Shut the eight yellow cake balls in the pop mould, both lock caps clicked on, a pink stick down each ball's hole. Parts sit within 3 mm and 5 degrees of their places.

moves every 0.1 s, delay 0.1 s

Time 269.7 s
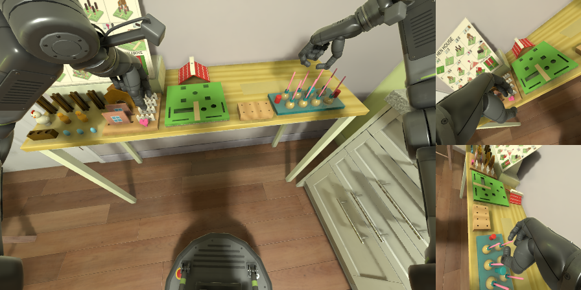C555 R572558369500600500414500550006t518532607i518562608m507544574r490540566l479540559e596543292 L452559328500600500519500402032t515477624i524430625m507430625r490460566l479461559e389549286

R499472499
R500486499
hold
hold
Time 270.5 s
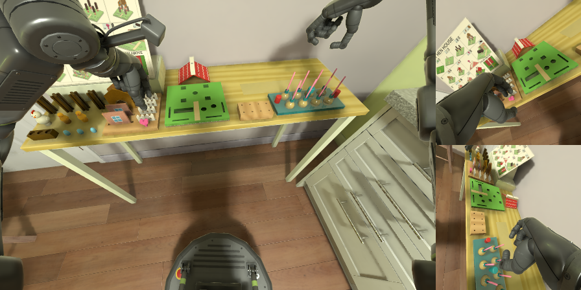C555 R572548369500600500414500550017t517524607i517569608m507544574r490540566l479540559e593537293 L452559328500600500519500402032t515477624i524430625m507430625r490460566l479461559e389549286

hold
hold
hold
hold
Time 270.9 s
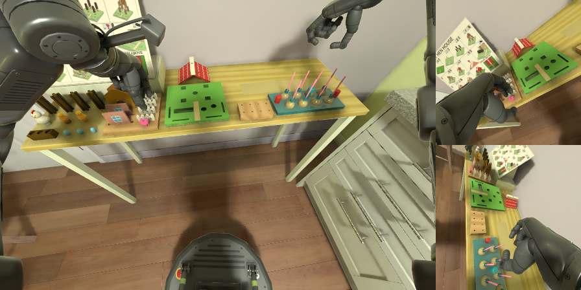C555 R572548369500600500414500550017t517524607i517569608m507544574r490540566l479540559e593537293 L452559328500600500519500402032t515477624i524430625m507430625r490460566l479461559e389549286

done
